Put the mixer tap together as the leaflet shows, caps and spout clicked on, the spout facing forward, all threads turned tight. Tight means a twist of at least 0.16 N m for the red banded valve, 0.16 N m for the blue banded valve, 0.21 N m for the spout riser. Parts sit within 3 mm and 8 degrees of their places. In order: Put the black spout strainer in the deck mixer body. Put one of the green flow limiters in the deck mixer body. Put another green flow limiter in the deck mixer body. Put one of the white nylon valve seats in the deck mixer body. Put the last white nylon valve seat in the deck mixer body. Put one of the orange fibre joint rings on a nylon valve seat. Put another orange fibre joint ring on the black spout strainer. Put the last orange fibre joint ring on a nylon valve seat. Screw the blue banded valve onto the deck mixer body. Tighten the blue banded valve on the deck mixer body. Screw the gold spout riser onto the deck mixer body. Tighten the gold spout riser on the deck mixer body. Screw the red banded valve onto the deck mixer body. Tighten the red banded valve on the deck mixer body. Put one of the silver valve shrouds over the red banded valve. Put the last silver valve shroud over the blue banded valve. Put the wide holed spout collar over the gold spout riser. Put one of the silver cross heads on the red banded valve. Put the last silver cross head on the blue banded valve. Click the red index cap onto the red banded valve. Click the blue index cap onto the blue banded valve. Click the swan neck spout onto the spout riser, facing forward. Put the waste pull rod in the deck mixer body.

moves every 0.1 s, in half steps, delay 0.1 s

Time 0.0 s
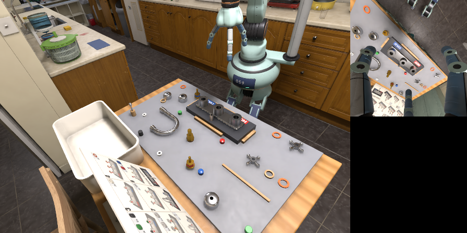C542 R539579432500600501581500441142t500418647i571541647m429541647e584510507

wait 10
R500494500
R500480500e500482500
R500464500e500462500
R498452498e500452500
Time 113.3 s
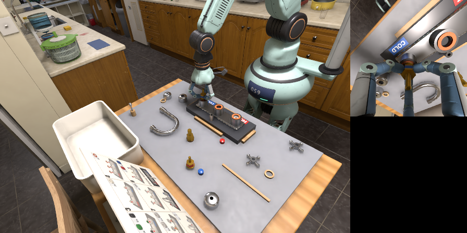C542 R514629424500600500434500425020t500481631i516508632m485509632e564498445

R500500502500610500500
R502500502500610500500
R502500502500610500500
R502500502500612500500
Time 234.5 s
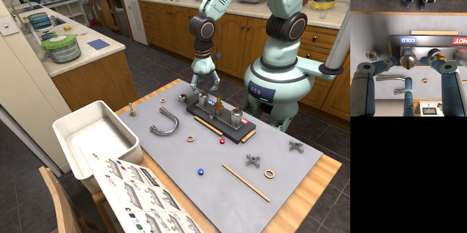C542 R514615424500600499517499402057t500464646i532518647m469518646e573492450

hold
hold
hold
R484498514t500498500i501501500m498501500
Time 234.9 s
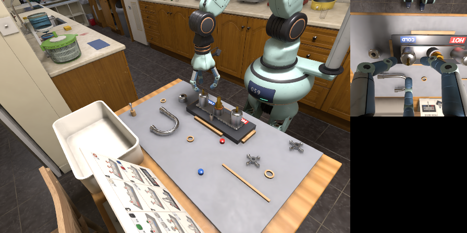C542 R514613424500600499517499402057t500464646i532518647m469518646e574492450

R467496529
R453502545
R443512555502502500500
R435522561
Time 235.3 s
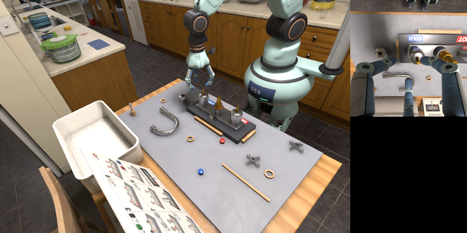C542 R507613431500600499517499402060t500462646i532519647m467519646e568495452

R433532563
R441548555
R453560545
R469562529502502502500
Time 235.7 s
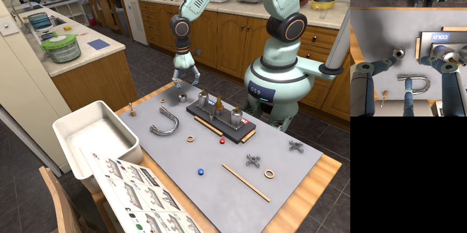C542 R493622444501600500517500401060t500462646i533519647m467519646e555502455

R484560516
R492550506
R496538502
R500520502
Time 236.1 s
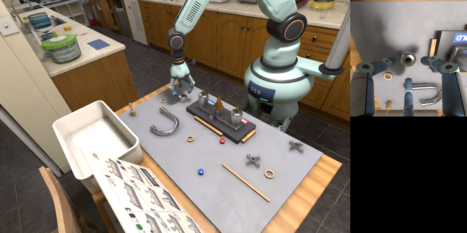C542 R490634448501600500516500401060t500462646i533519647m467519646e547508455

hold
R502500500
hold
R500504500
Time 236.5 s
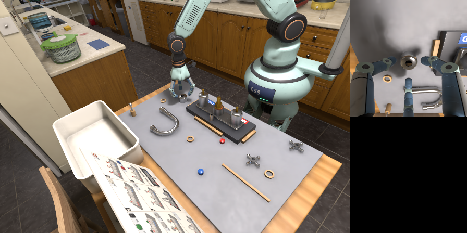C542 R490636448500600500516500401060t500462646i533519647m467519646e547508455

R500520500
R502534502500502500500
R502536502
R502530500
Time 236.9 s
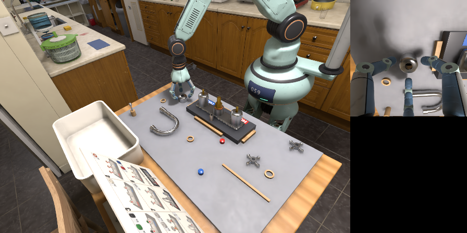C542 R490641448500600501515500401060t500462646i533519647m467519646e544511454

R500516500
R500504500
hold
hold
Rt500504500i496497500m504498500
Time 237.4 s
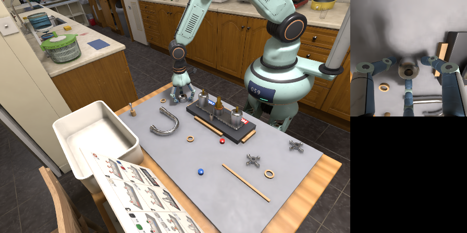C542 R490644448500600500515500401060t500462646i533519647m467519646e543513454

hold
Rt500504500i496497500m504498500
Rt500504500i496498500m504498500
Rt500504500i496498500m504498500
